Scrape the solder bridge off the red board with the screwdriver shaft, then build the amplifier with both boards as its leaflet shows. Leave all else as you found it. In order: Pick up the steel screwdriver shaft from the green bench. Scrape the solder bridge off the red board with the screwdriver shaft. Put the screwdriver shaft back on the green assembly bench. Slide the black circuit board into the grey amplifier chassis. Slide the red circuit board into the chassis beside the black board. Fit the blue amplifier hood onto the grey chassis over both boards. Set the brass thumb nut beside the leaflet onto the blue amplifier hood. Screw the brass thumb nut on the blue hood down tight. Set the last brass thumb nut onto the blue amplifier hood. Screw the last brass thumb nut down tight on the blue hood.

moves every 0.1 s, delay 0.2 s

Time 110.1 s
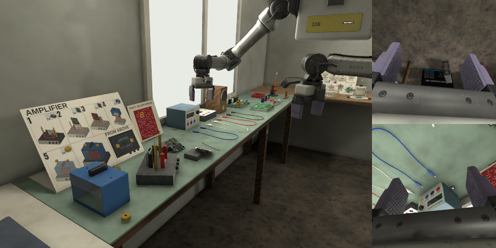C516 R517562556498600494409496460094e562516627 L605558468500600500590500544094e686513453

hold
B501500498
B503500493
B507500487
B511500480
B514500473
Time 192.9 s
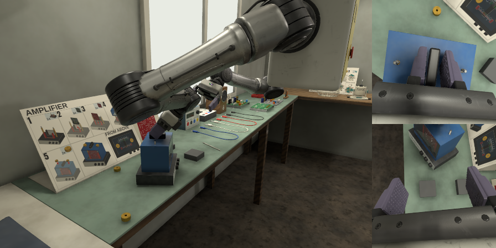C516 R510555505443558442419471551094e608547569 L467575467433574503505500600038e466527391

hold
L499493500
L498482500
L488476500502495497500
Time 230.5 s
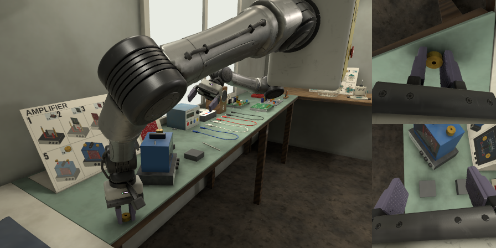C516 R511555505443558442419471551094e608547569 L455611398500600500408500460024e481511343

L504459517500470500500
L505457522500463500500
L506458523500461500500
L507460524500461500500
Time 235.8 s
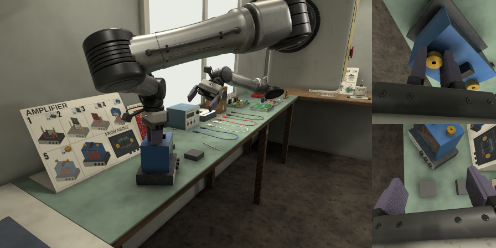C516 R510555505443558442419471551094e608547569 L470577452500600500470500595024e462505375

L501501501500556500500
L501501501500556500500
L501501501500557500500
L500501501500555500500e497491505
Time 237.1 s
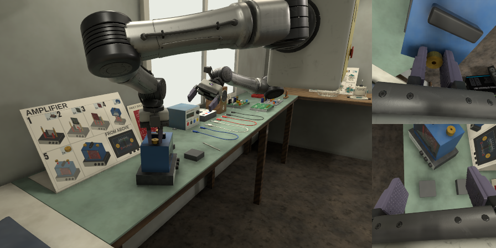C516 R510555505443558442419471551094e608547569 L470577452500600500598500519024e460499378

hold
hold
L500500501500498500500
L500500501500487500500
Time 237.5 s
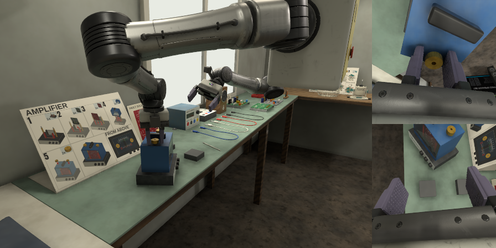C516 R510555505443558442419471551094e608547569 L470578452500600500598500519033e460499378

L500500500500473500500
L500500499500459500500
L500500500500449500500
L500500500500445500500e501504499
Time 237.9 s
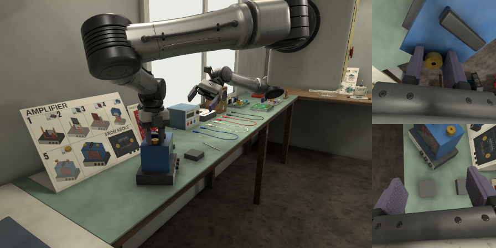C516 R510555505443558442419471551094e608547569 L470578453500600500584500554033e461501377

L500500500500444500500
L500499500500443500500
L500500500500443500500
L500501500500444500500
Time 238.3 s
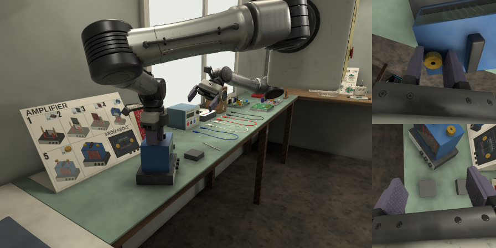C516 R510555505443558442419471551094e608547569 L470577453500600500506500600033e461503376

L500500500500444500500
L500500499500444500500e502505498
L500500500500444500500
L500500500500443500500
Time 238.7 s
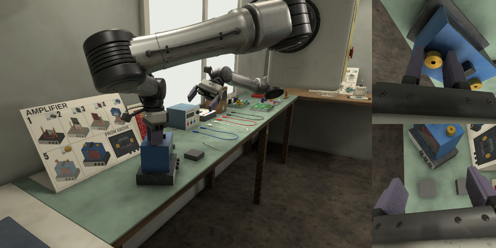C516 R510555505443558442419471551094e608547569 L470577452500600500438500578033e463507375

L500501500500443500500
L500500500500443500500
L500500500500444500500e502505499
L500500500500444500500
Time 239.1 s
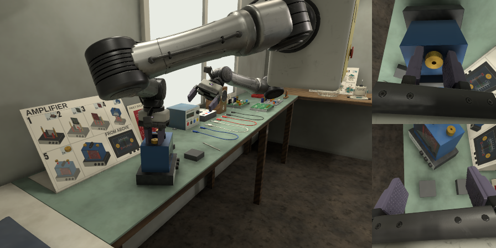C516 R511555505443558442419471551094e608547569 L470577452500600500400500504033e464511374

L500500500500444500500
L500500500500443500500
L500500500500443500500e503508498
L500500500500444500500
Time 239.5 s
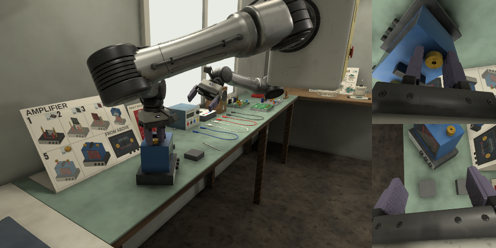C516 R510555505443558442419471551094e608547569 L470577452500600500430499428033e465514373

L500500500500444500500e502505498
L500500500500444500500
L500500500500445500500
L500501500500454500500
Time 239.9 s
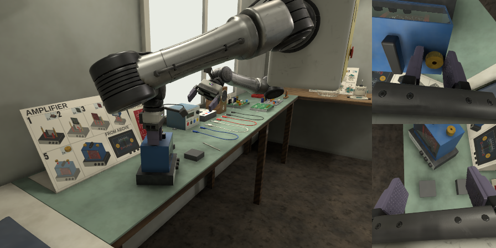C516 R510555505443558442419471551094e608547569 L470577452500600499507499400033e466516372

L500500500500466500467
L500500500500481500500
hold
hold
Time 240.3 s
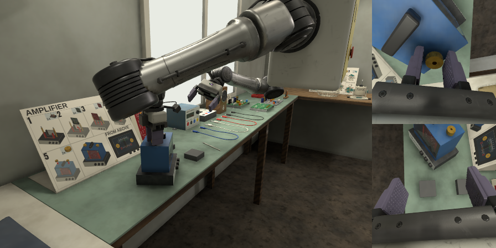C516 R510555505443558442419471551094e608547569 L470577452500600499556499417033e468519372

hold
hold
L500500501500502500500
L500500501500513500500
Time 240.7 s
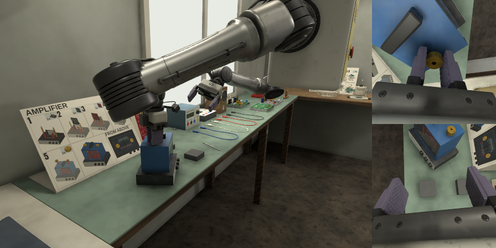C516 R510555505443558442419471551094e608547569 L470578452500600499556499417024e468519372

L500500501501526500500
L500500501501540500500e496491501
L500500501500551500500
L500500501500556500500
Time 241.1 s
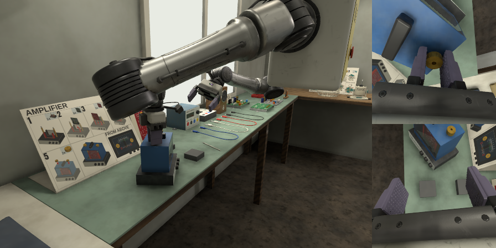C516 R510555505443558442419471551094e608547569 L470578452500600500514500401024e467518372

L500500501500556500500
L500500501501556500500e496489502
L500500501501557500500
L500500501500557500500
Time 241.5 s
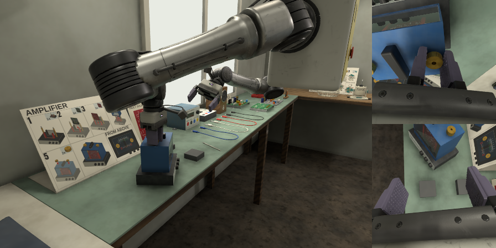C516 R510555505443558442419471551094e608547569 L470578452500600500444500417024e465514373

L500500501500556500500
L500500501500556500500
L500500501500557500500
L500500501500557500500e496489503
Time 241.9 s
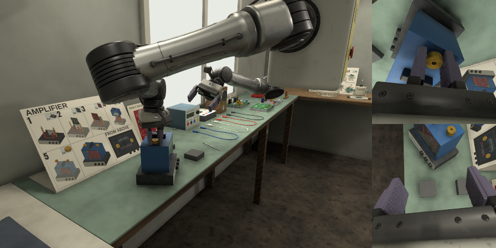C516 R510555505443558442419471551094e608547569 L470578452500600500401500487024e464511373

L500500501500557500500
L500500501500556500500
L500500501500556500500
L500500501500557500500
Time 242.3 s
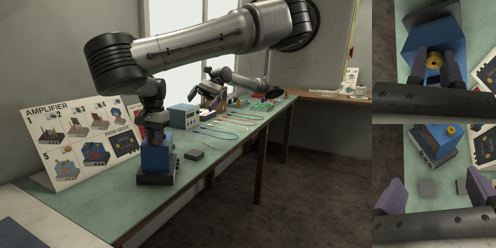C516 R510555505443558442419471551094e608547569 L470578452500600500432500574024e463507375

L500500501500557500500
L500500501500556500500e497491504
L500500501500556500500
L500500501500557500500
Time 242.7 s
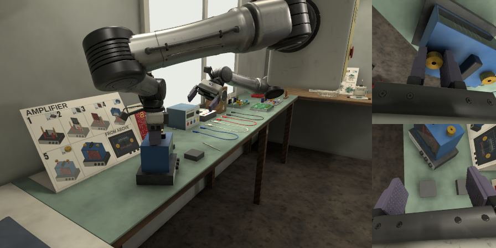C516 R510555505443558442419471551094e608547569 L470578452500600500510500599024e462504376

L500500501500557500500
L500500501500556500500e497491504
L500500501500554500510
L500500501500546500509
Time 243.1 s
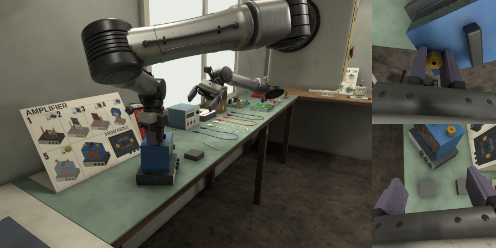C516 R510555505443558442419471551094e608547569 L470578452500600500581500558024e461501377

L500500501500535500500
L500500501500519500500
L500500500500506500500
hold
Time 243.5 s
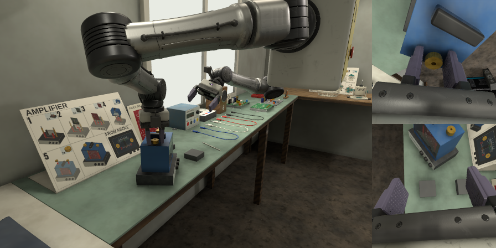C516 R510555505443558442419471551094e608547569 L470578453500600500598500520034e460499378

hold
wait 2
L500500499500487500500
L500500500500473500500
L500500500500459500500
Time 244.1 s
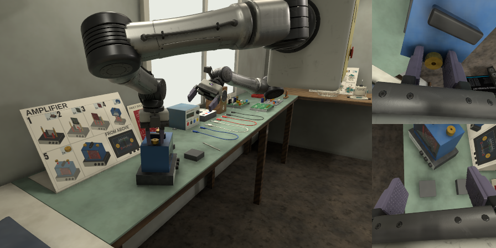C516 R510555505443558442419471551094e608547569 L470578453500600500596500527033e460499378

L500500500500449500500e501504498
L500500500500444500500
L500500500500443500500
L500501500500444500500
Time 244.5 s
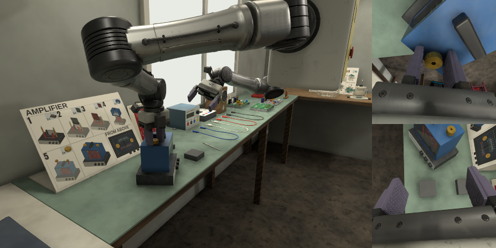C516 R510555505443558442419471551094e608547569 L470578453500600500556500583033e461502377

L500500500500444500500
L500500500500443500500e502505498
L500500500500443500500
L500500500500444500500
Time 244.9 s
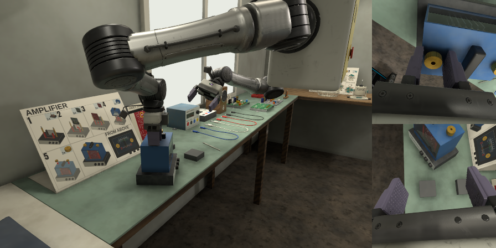C516 R510555505443558442419471551094e608547569 L470578453500600500474500597033e462505375

L500500499500444500500
L500500500500444500500
L500500500500443500500e501504499
L500500500500443500500
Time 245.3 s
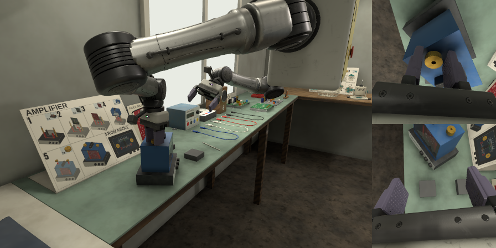C516 R511555505443558442419471551094e608547569 L470578452500600500416500555033e463509374

L500499500500444500500
L500500500500444500500
L500500500500444500500
L500500500500443500500
